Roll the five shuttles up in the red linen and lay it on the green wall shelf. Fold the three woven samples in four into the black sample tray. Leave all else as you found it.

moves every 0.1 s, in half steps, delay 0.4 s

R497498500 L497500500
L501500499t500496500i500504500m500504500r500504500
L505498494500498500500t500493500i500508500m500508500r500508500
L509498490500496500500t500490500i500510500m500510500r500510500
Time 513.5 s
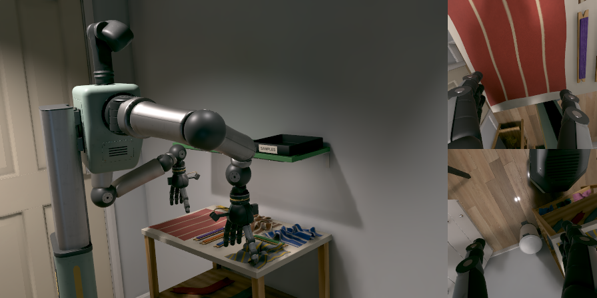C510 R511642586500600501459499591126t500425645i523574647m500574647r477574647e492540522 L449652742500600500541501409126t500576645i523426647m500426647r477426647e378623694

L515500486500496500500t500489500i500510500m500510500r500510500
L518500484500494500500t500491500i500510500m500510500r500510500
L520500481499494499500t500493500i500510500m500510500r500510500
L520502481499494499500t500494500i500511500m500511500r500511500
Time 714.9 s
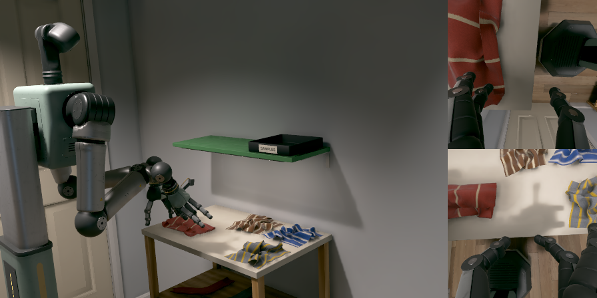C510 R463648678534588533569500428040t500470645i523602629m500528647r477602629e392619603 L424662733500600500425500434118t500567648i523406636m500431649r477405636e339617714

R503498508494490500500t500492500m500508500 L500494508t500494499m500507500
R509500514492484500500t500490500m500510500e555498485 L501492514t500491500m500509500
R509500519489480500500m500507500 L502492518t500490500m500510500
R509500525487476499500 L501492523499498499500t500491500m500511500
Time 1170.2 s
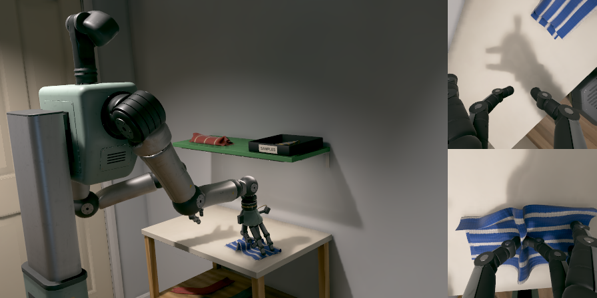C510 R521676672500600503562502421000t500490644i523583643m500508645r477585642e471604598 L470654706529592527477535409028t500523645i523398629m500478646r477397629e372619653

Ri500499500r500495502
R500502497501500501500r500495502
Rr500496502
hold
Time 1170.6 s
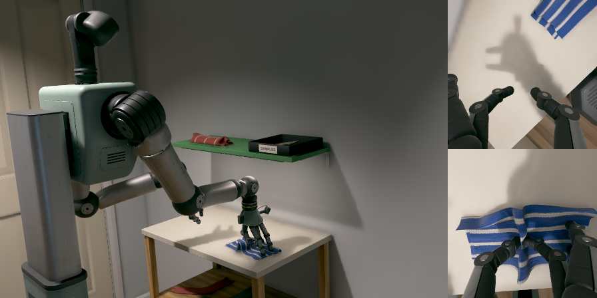C510 R521676672500600503562503421000t500490644i523578645m500508645r477582643e471604598 L470654706529592527477535409028t500523645i523398629m500478646r477397629e372619653

hold
hold
hold
hold
R497492497
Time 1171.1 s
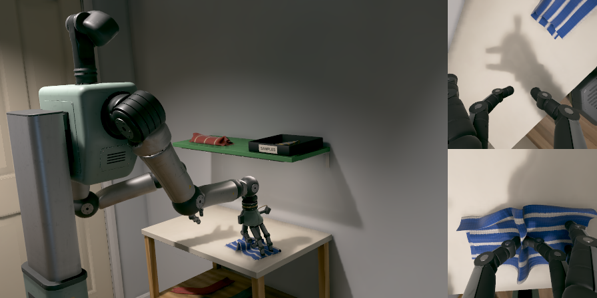C510 R521676672499600503562503421000t500490644i523578645m500508645r477581643e471604598 L470654706529592527477535409028t500523645i523398629m500478646r477397629e372619653

R497482497501498501500
R500472497
R501462496501496499500
R501454496503494497500
R500452494503490497500
R500452494501488499500
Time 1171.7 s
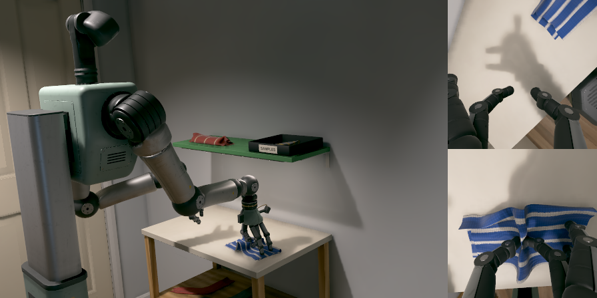C510 R521674672499600504562504422000t500490644i523578645m500508645r477578645e471605597 L470654706529592527477535409028t500523645i523398629m500478646r477397629e373619653

R501450493500488497500
R501452493501488496500
R501456493503488497500
R500460492501482496500
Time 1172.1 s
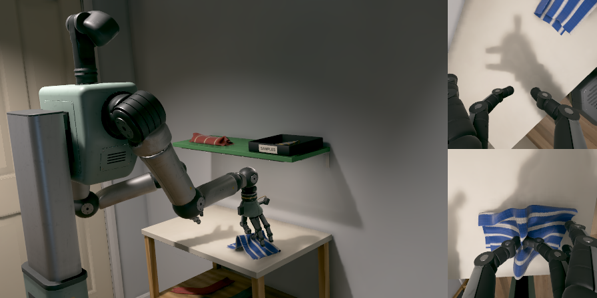C510 R521664671500600505567504426000t500490644i523578645m500508645r477578645e472606594 L470654706529592527477535409028t500523645i523398629m500478646r477397629e372619653

R500462492501476493500
R500466492503474491500
R500468492503474491500
R498472490501474493500
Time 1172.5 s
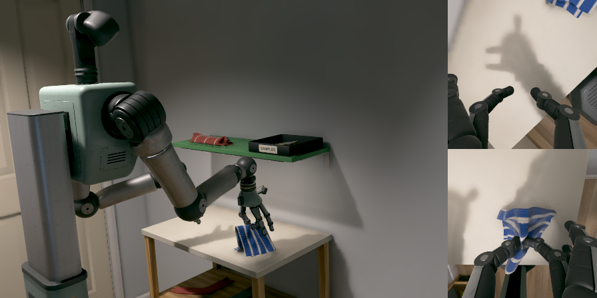C510 R522654670503600507574503433000t500490644i523578645m500508645r477578645e474607591 L470654706529592527477535409028t500523645i523398629m500478646r477397629e372619653

R498474490501474493500
R500478492503474491500
R500480492501474490500
R498484490500476492500
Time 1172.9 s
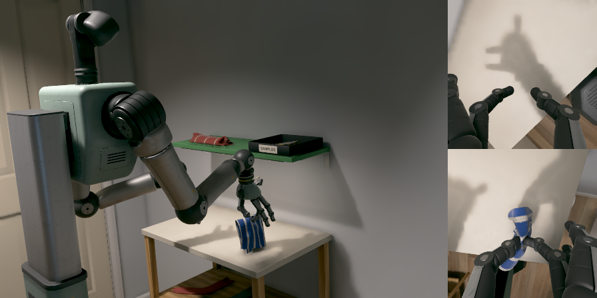C510 R522647668507599510586499449000t500490644i523578645m500508645r477578645e474609588 L470654706529592527477535409028t500523645i523398629m500478646r477397629e372619653

R495486490501476490500
R495486490501474490500
R495486490501474490500
R498488490501476490500e488506489
